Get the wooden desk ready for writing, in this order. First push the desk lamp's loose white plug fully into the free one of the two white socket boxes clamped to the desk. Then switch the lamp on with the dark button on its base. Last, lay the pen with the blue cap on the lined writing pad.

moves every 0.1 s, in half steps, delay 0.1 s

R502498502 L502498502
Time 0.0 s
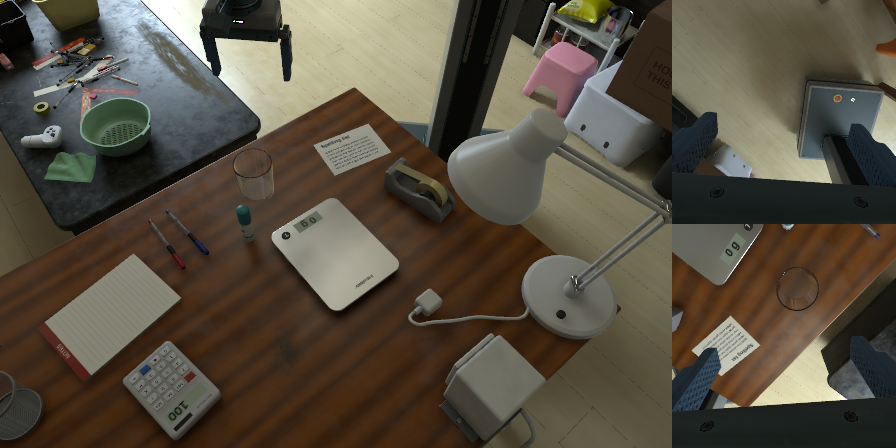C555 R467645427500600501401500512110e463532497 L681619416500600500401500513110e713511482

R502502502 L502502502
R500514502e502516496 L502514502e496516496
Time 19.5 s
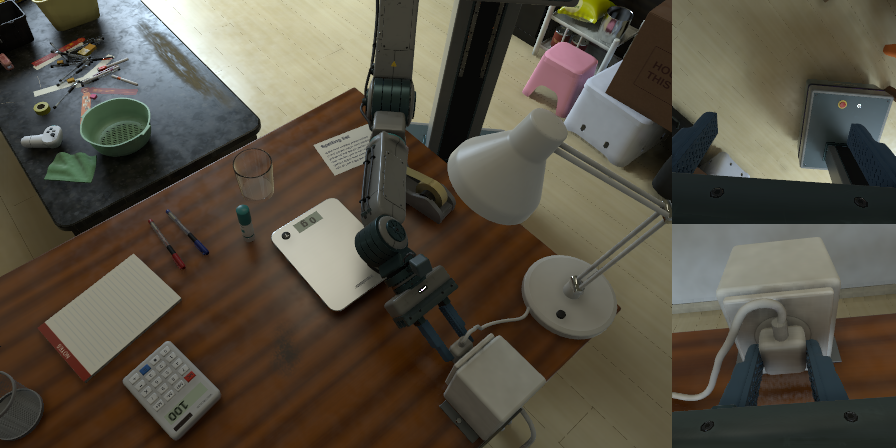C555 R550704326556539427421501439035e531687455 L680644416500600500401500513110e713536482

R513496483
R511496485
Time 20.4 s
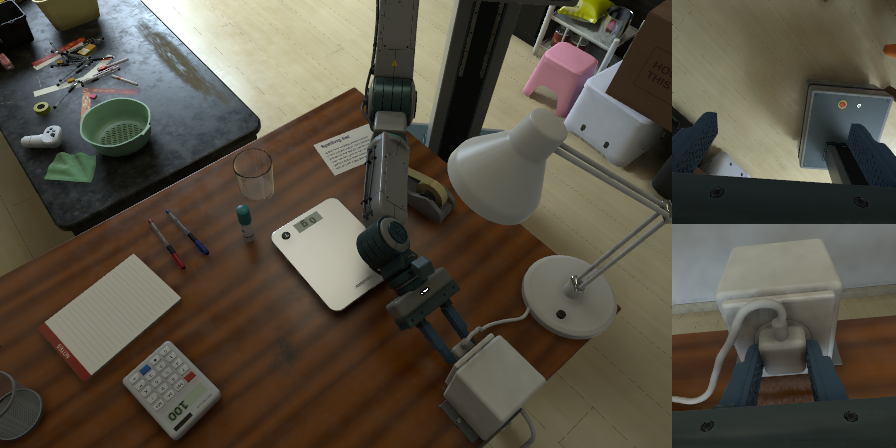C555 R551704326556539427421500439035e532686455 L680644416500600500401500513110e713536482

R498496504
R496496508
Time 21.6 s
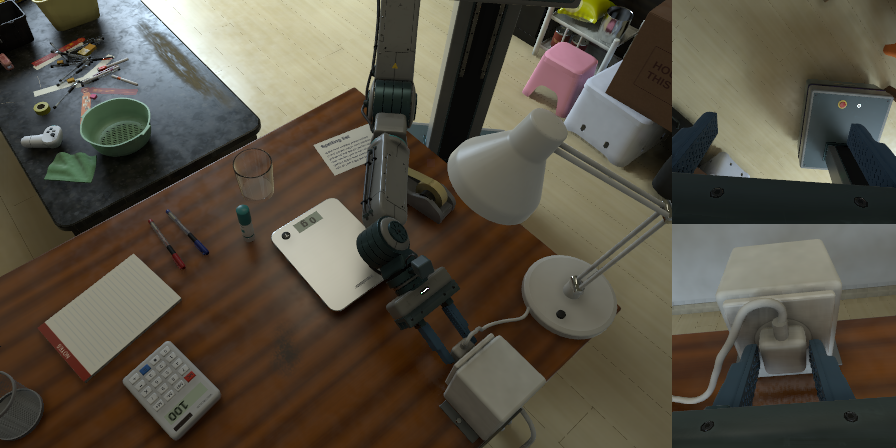C555 R549703328556539427421500439056e530689458 L681644416500600500401500513110e713536483

R471480549506488504500
R488478541512478509500
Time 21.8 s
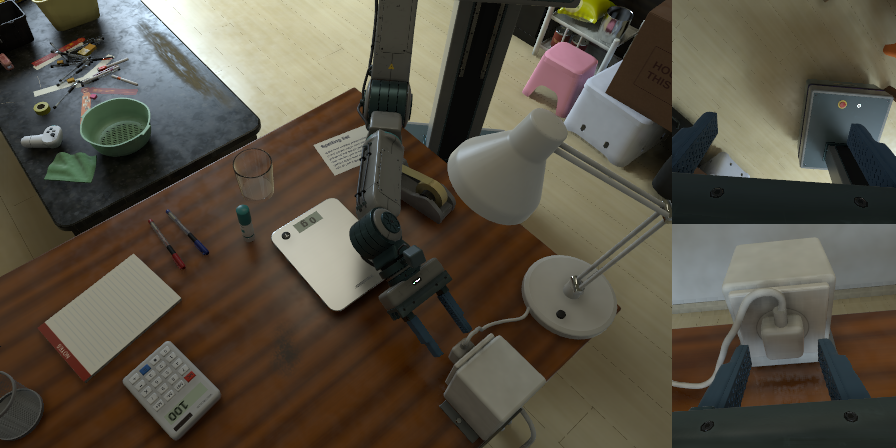C555 R546701333558540429423500437056e528691460 L681644416500600500401500513110e713536483

R508478534515470511460
R532480536515464513460
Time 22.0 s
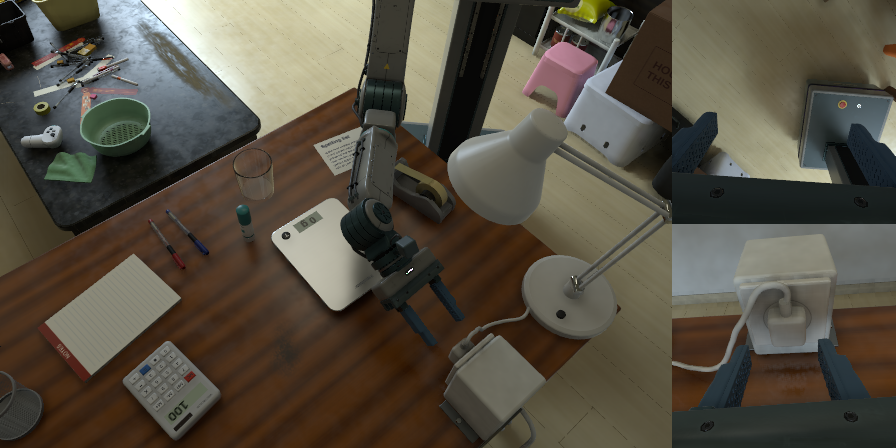C555 R546700335561544434426500432056e526690459 L681644416500600500401500513110e713536483

R548488543515460513460
R565494550511460513460
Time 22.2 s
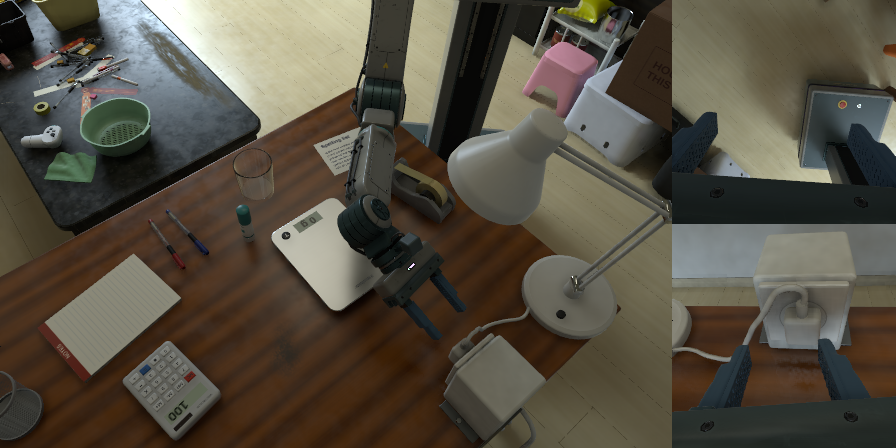C555 R549699338566550444435501424041e527688457 L681644416500600500401500513110e713536483

R579498554509460511470
R595504549507460510500
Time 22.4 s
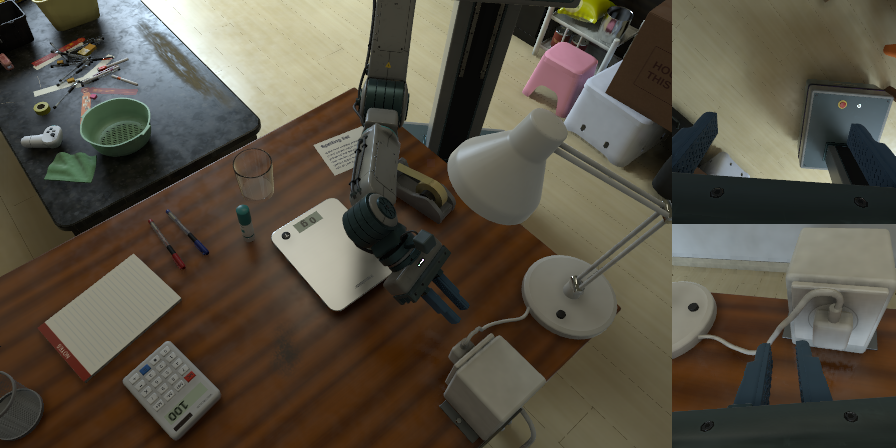C555 R555699343571554454445502417016e530687455 L681644416500600500401500513110e713536482

R608506538506458508500
R619508526502460506500
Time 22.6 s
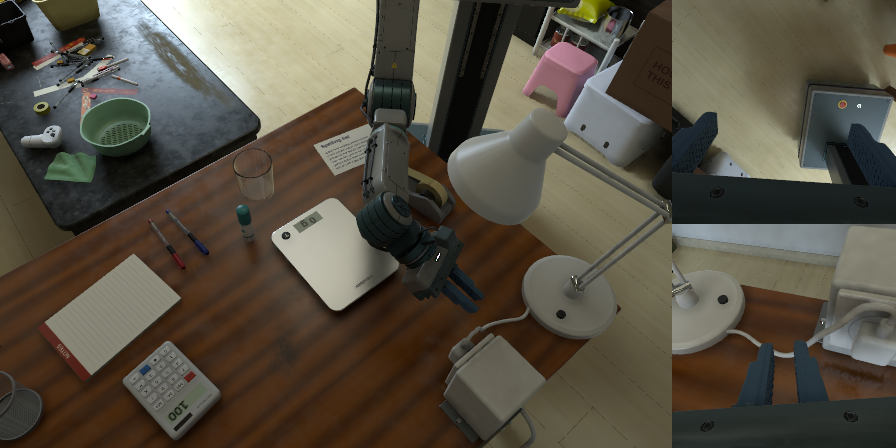C555 R564699347574557464455502411012e535685454 L681644416500600500401500513110e713536483

R621512517500464504500
R620516509498468504500
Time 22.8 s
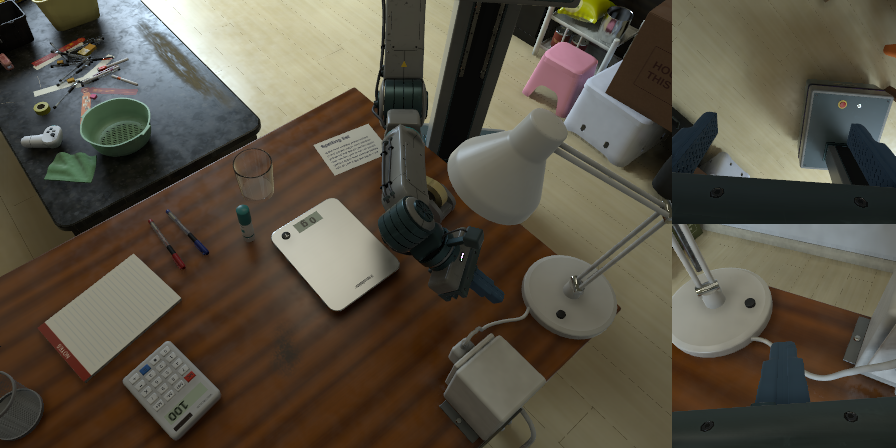C555 R578701349577559476470502405000e541683451 L681644416500600500401500513110e713536483

R612522504496470502500
R592520503496476500500
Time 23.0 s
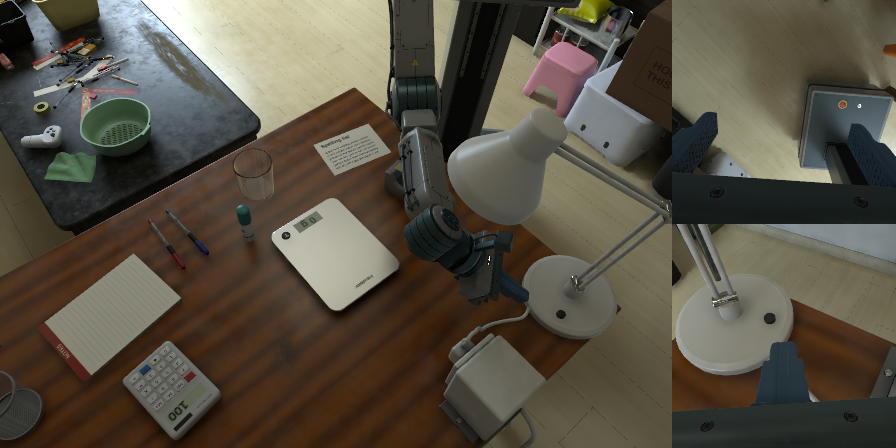C555 R589703349579559483479501402000e547679448 L681644416500600500401500513110e713536483

R566518502498482500500
R536508502
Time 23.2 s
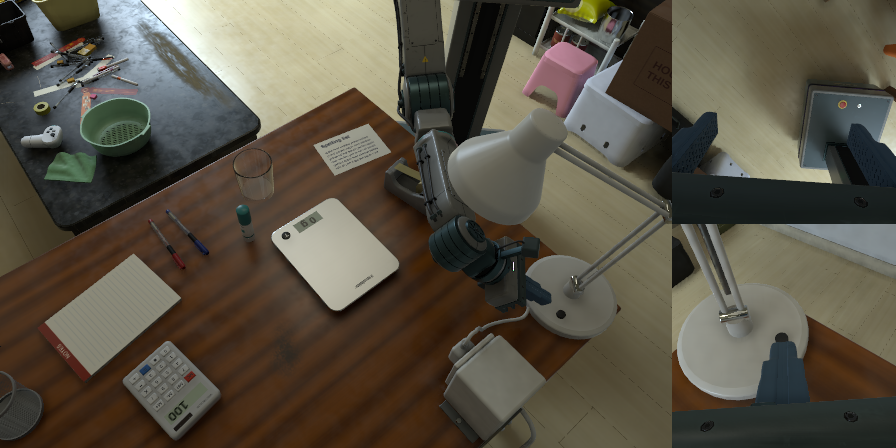C555 R595704349580559487484500401000e550675446 L681644416500600500401500513110e713536483

R514502501
hold
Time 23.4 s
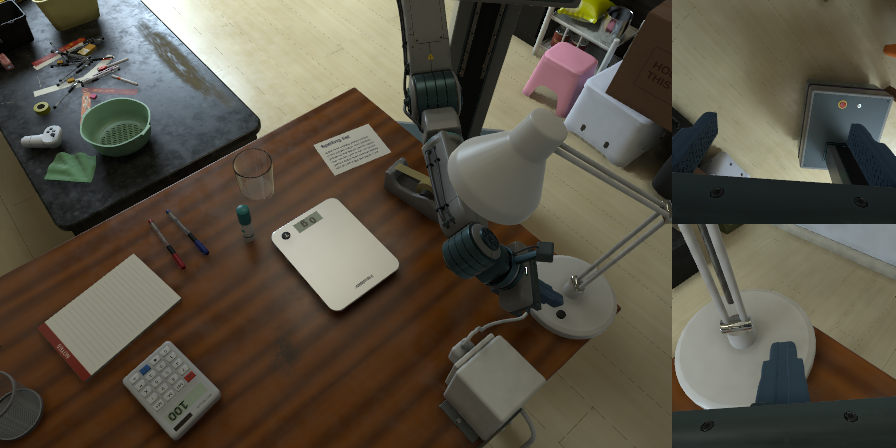C555 R598705349580559489487500401000e551674445 L681644416500600500401500513110e713536483

hold
hold
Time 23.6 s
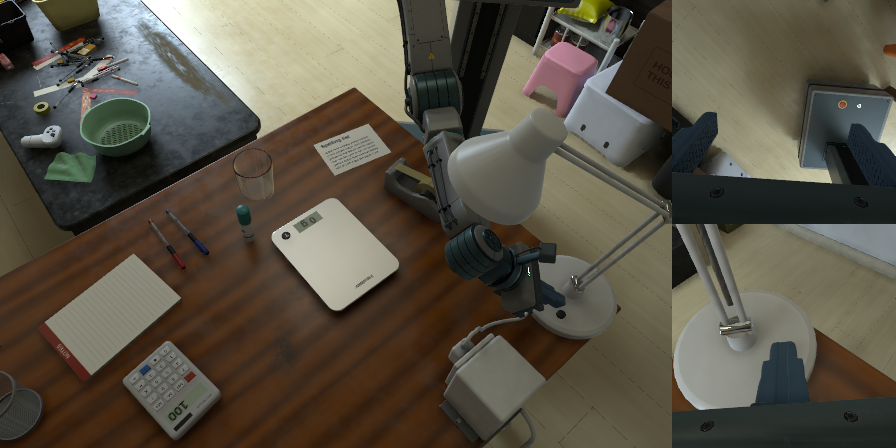C555 R598706349580559489487500401000e551674445 L681644416500600500401500513110e713536483

R510506501
R522518497
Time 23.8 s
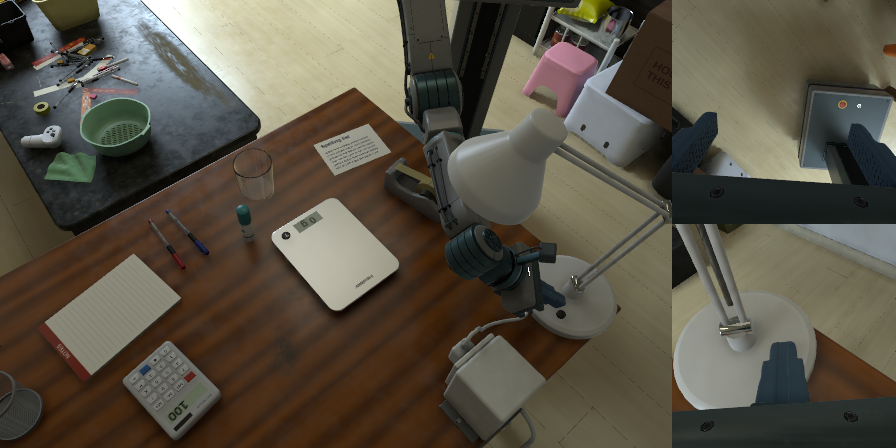C555 R598706349580559489487500401000e551674445 L681644416500600500401500513110e713536483

R528528498
R526530497
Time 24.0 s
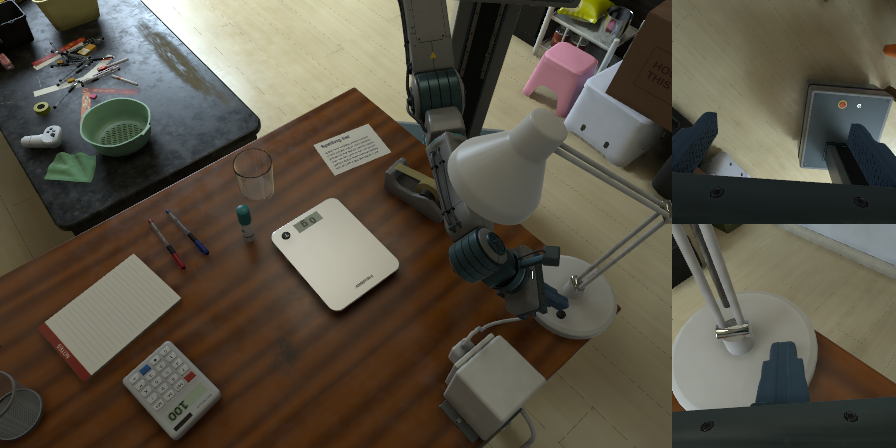C555 R601709348580559489487500401000e552672444 L681644416500600500401500513110e713536483

R516528499
R506524500
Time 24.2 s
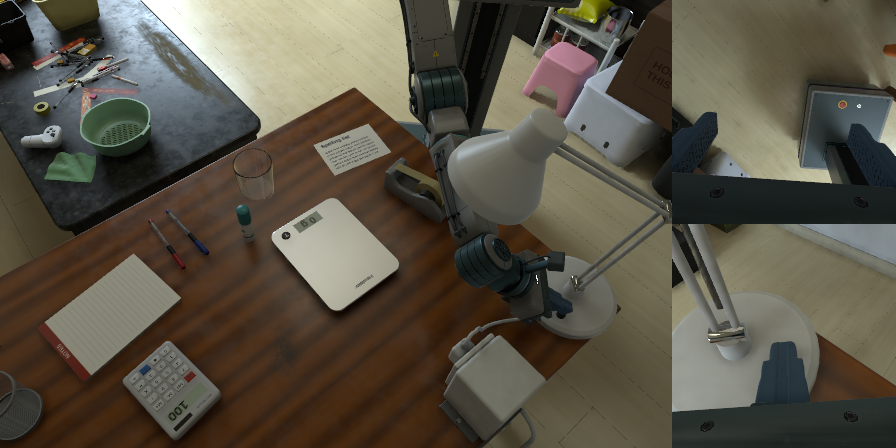C555 R603712348580559489487500401000e553671444 L681644416500600500401500513110e713536483

R500520502
R498514502
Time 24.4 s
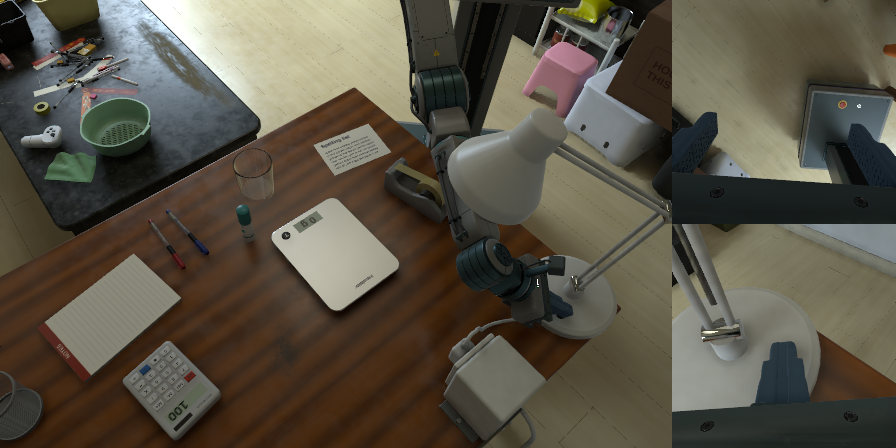C555 R604714347580559489487500401000e553670443 L681644416500600500401500513110e713536483

R498508504
R498506504
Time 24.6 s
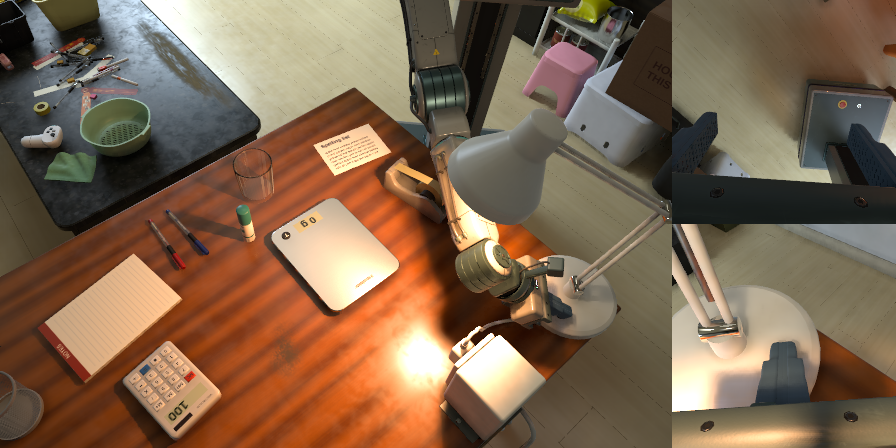C555 R604714347580559489487499401000e553670443 L681644416500600500401500513110e713536483

R498494504500500500500
R498478502
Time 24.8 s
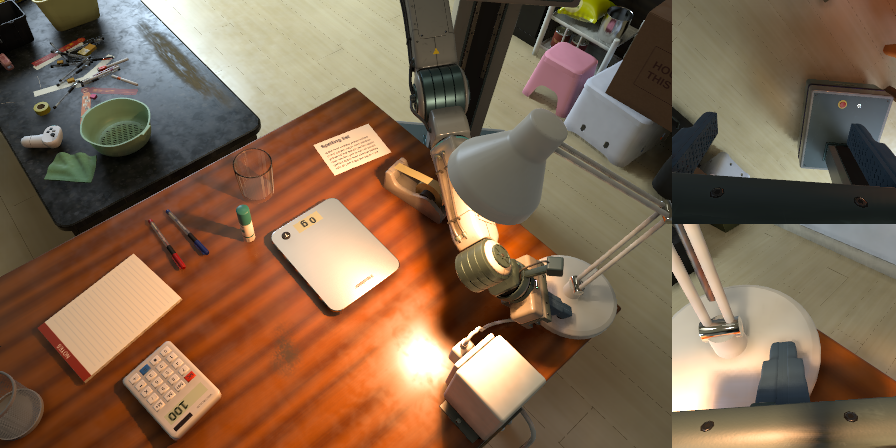C555 R604714348580558489487500401000e553670443 L681644416500600500401500513110e713536482

R498462502
R498456504
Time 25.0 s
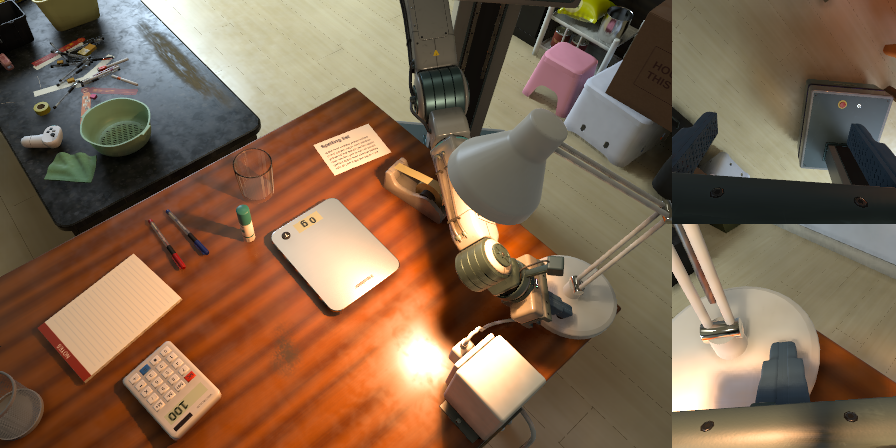C555 R604712347580559489487500401000e553671444 L681644415500600500401500513110e713536482

R498466506
hold
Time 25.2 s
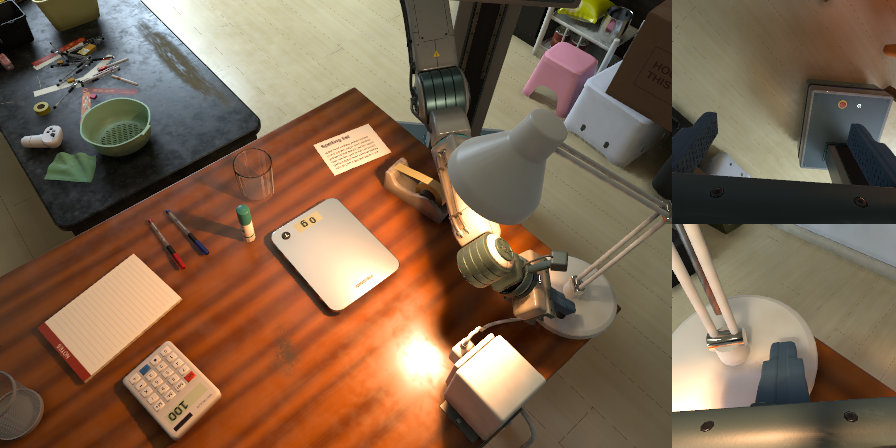C555 R603708347580559489487499401000e553671444 L681644416500600500401500513110e713536483

hold
hold
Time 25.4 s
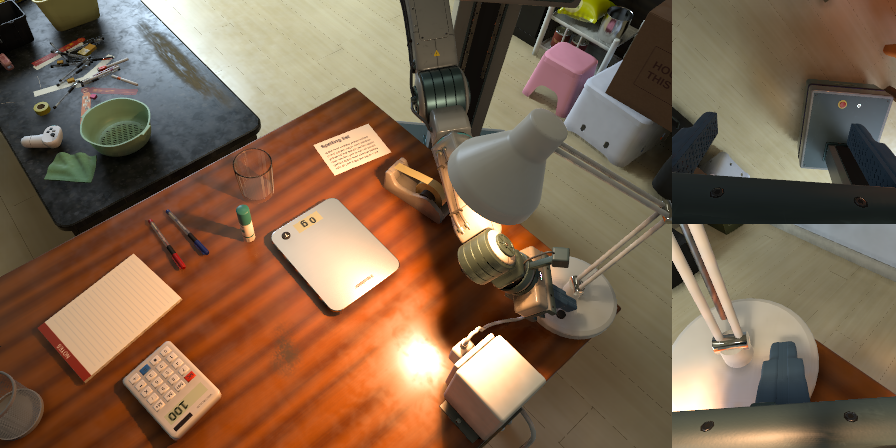C555 R603708348580559489487499401000e553671444 L681644416500600500401500513110e713536483

R474494505500500500528
R448490507500502500500
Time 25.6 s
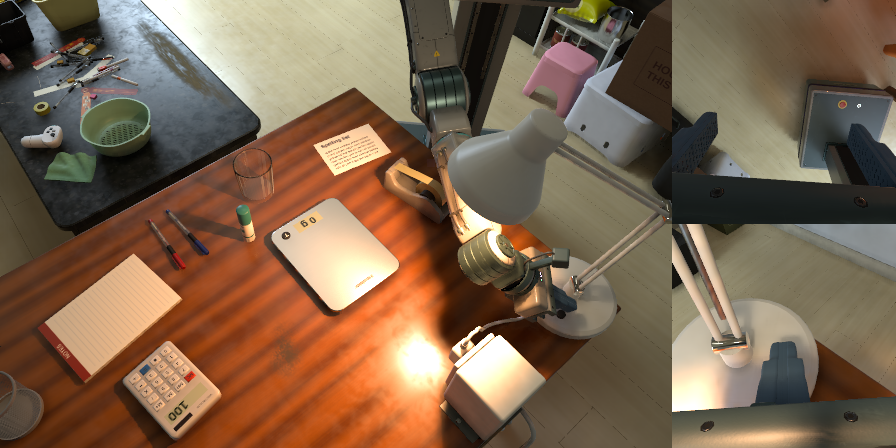C555 R601707348580559489487500401000e553672444 L681644416500600500401500513110e713536483

R411488511498504498500
R389486514498506498500
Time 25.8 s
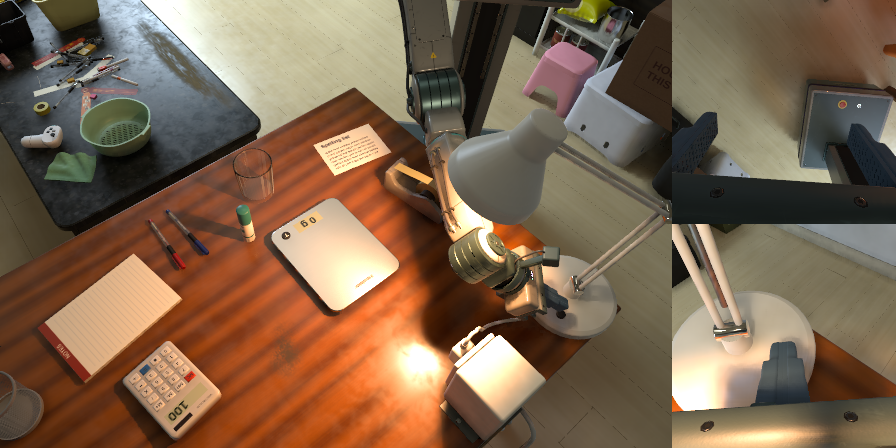C555 R596707348580559488486499401000e549675446 L681644416500600500401500513110e713536483

R373488515500508498500
R369490513500508500500
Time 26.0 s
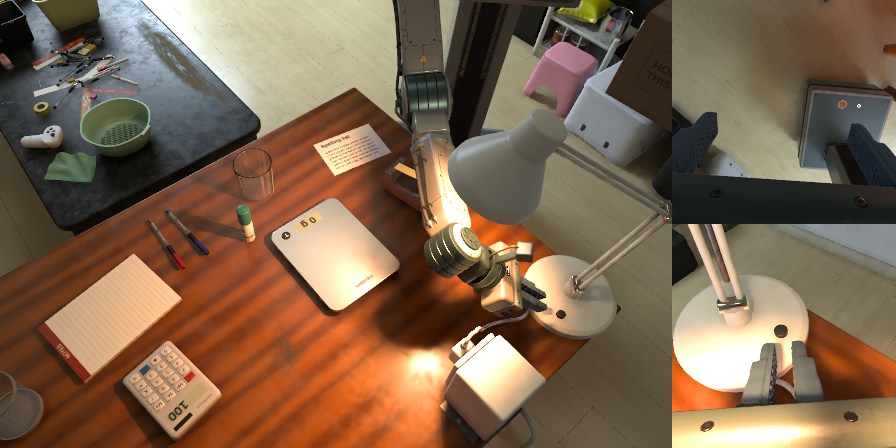C555 R584706349580558486483499401028e543678448 L681644416500600500401500513110e713536483

R369494509500508500500
R369498507500508498500
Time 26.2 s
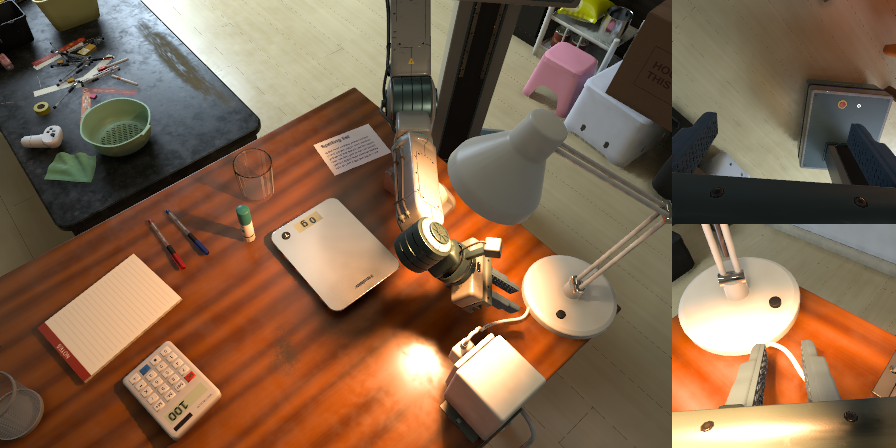C555 R573705350579558484481499402028e537680449 L681644416500600500401500513110e713536483

R368500505500508498500
R365504507500508498500
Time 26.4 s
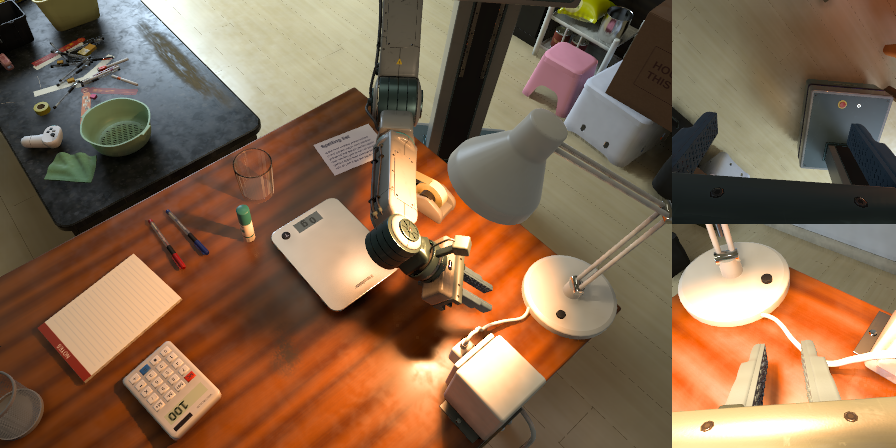C555 R561706351579558482478499402028e529681450 L681644416500600500401500513110e713536483

R366502505502510500500
R365504507502510500500
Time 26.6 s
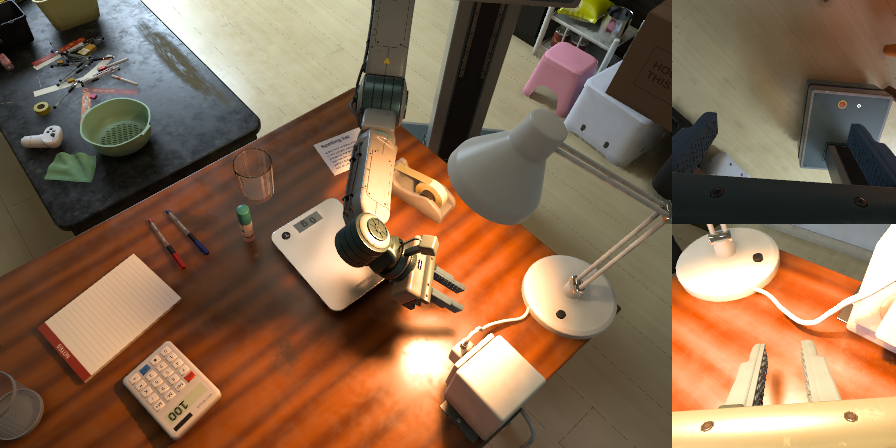C555 R548706351579558480475500403028e522680451 L681644416500600500401500513110e713536483

R367502507502510500500
R367502509502510500500
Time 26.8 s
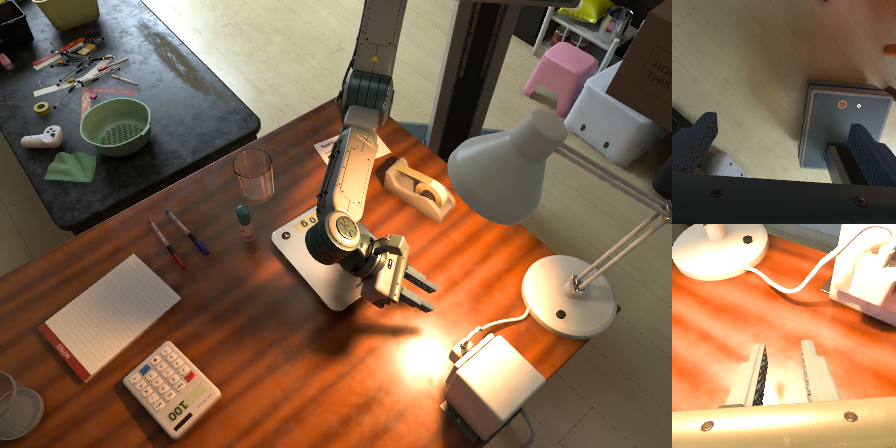C555 R536707352578558477472500404028e515679452 L681644416500600500401500513110e713536483

R367498511502510500500
R367498513502510502500
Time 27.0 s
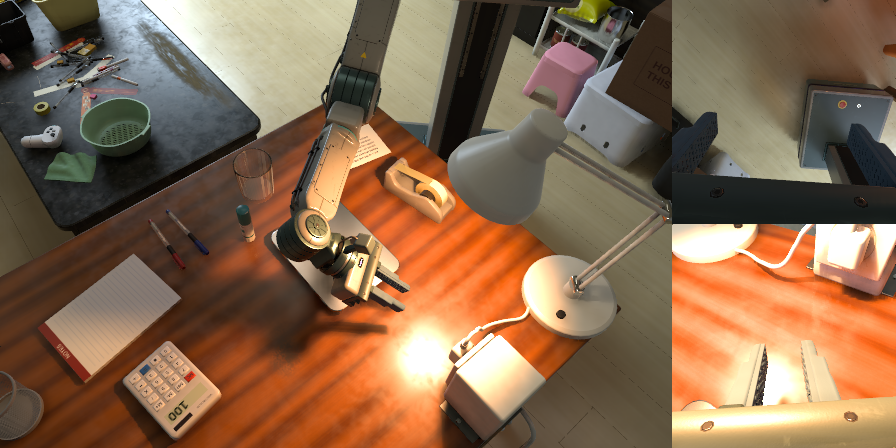C555 R521707353577558475468501405028e508676452 L681644416500600500401500513110e713536483

R367496517502510502500
R369494519502512502500
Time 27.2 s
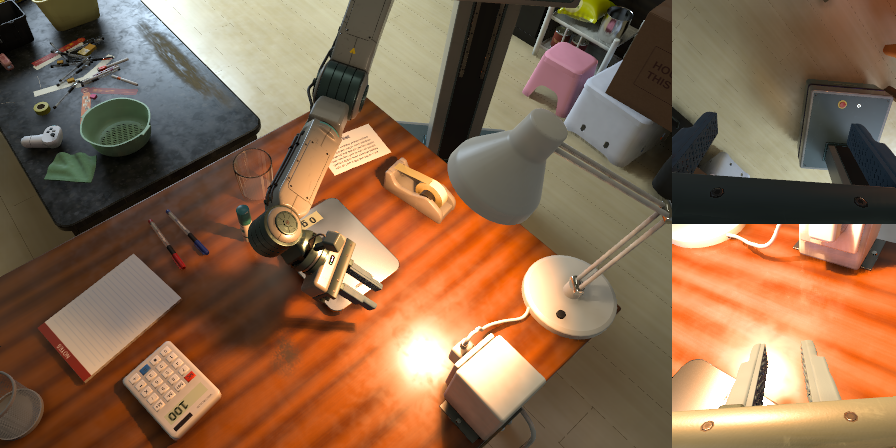C555 R509707354576559473465502406028e502673453 L681644416500600500401500513110e713536483

R369492523504514502500
R370488527504514504500
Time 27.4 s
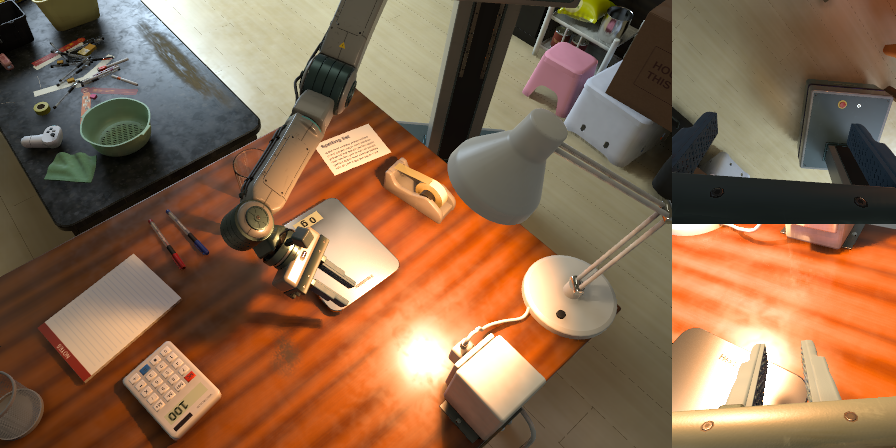C555 R500706355575559471462502407028e496670454 L681644416500600500401500513110e713536483

R372484531504514504500
R374484537504514504500
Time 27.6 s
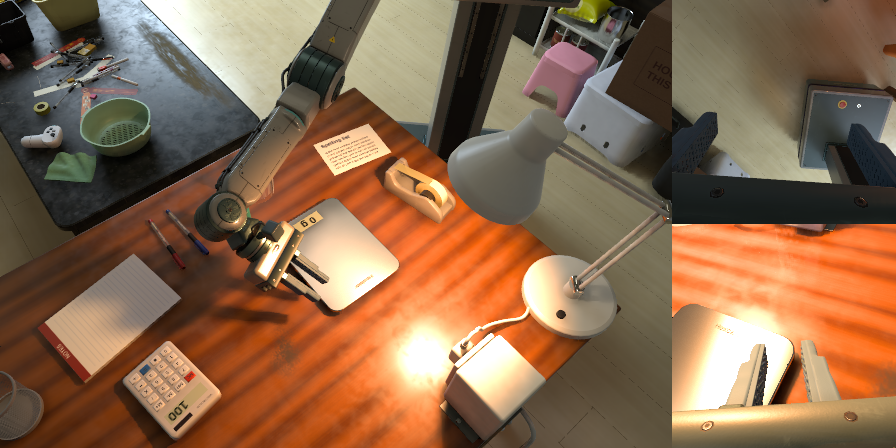C555 R485705359572561468457503410028e490667456 L681644416500600500401500513110e713536483

R375482543502514504500
R377484549502514504500
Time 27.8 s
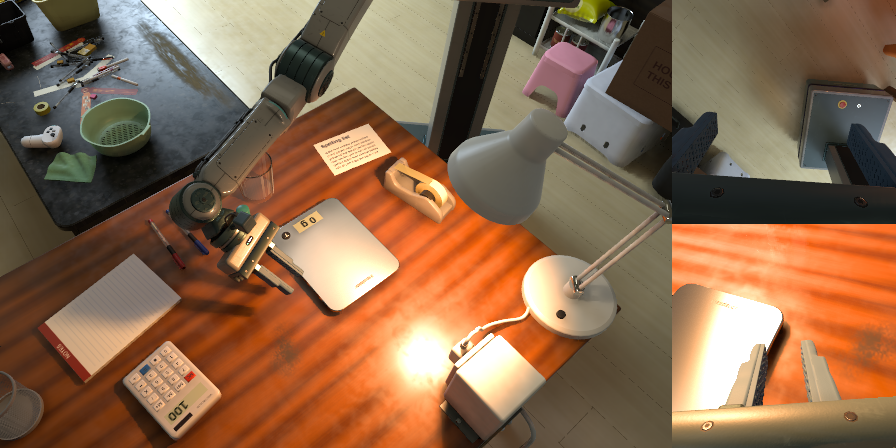C555 R477704361571562466454503411028e484665458 L680644416500600500401500513110e713536483

R379488555502514504500
R382492562502514504500
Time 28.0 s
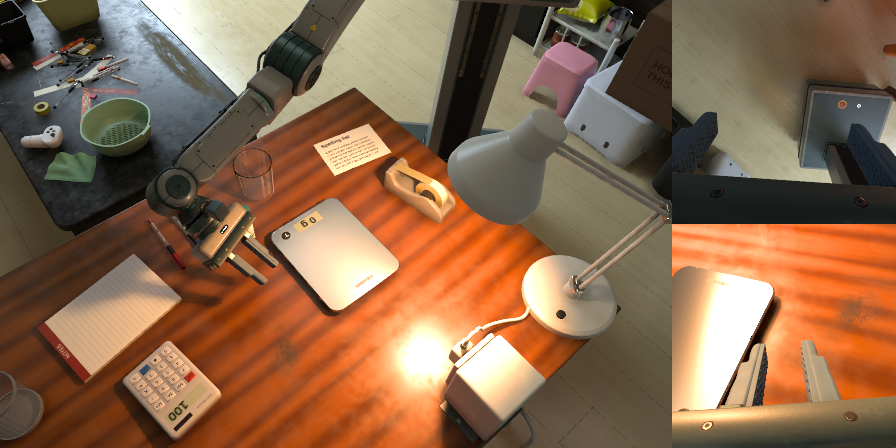C555 R466703366568563463450503413028e479663461 L680644416500600500401500513110e713536483

R386496568502516504500
R392498574500516502500
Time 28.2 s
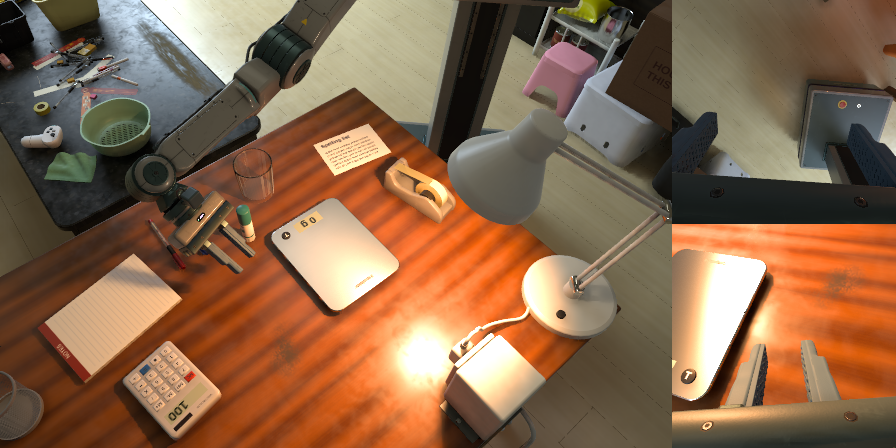C555 R455703372566564460446503416028e474663466 L680644416500600500401500513110e713536483

R395502580500516502500
R397504585500516504500
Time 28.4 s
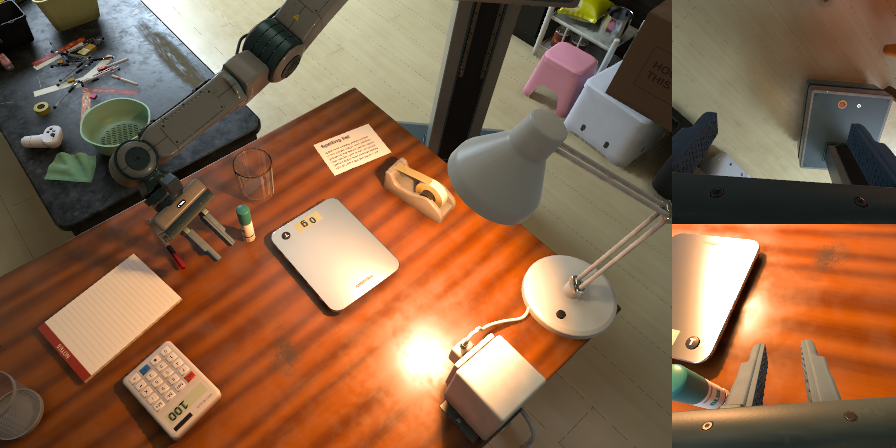C555 R445703379563564457442503419028e469663472 L680644416500600500401500513110e713536483

R401506589502516504500
R403506591502518504500
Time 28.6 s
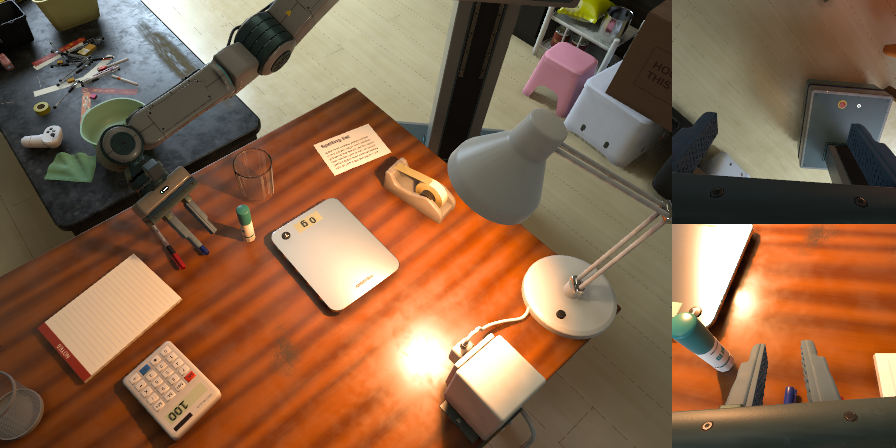C555 R436704387560565454438502422028e464664479 L680644416500600500401500513110e713536483

R409508591502518504500
R413508589502516506500
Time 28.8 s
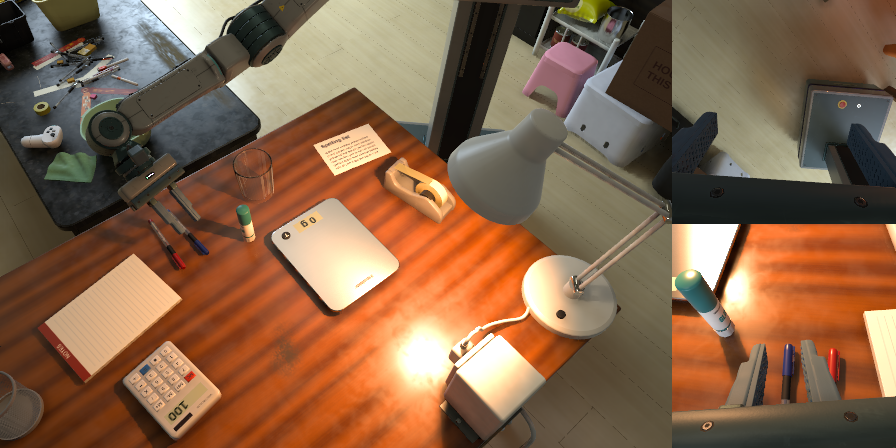C555 R425705397556567450432502426028e460665486 L680644416500600500401500513110e713536482

R428506578500514506500
R444502563500512504500
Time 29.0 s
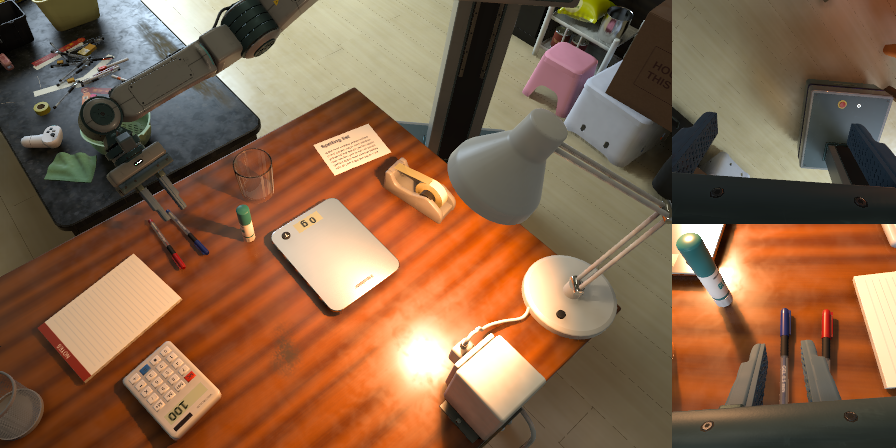C555 R420705403553567449430501429028e457664493 L680644416500600500401500513110e713536482

R468500538
hold
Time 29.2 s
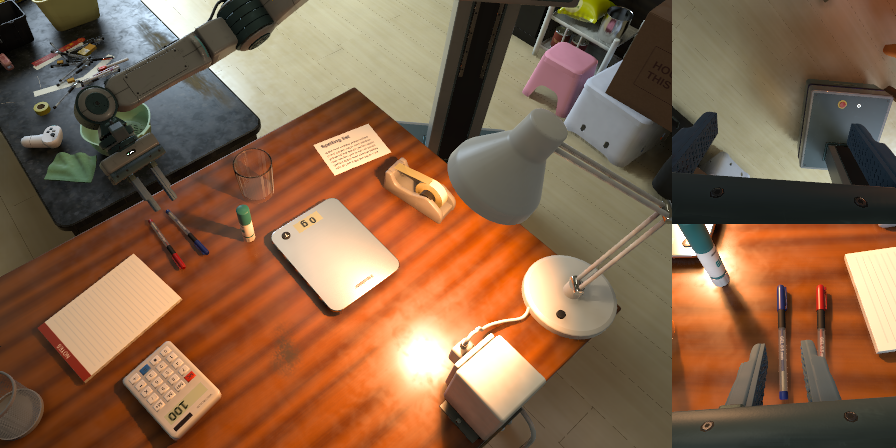C555 R416706407551568447428500431028e455664497 L680644416500600500401500513110e713536482

hold
hold
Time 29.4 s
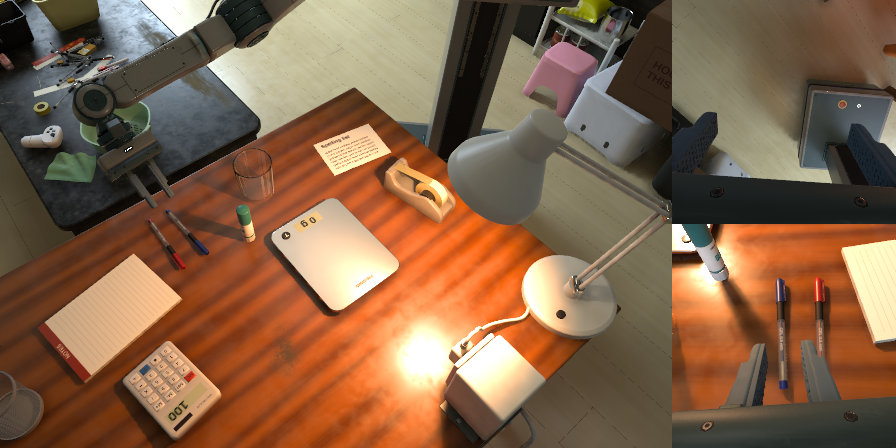C555 R416706407551568447428500431028e455664497 L680644416500600500401500513110e713536482

hold
hold
